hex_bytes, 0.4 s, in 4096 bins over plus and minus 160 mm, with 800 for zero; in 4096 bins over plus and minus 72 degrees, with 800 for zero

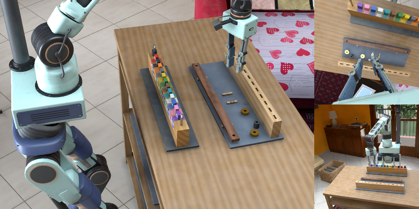R 244 949 1365, 0 100 1, -63 -1 77, 30. Base. Camera 1169, -1 63 77, 100 1 0

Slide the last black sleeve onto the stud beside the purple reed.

7733F08DE804801911C8E800800800
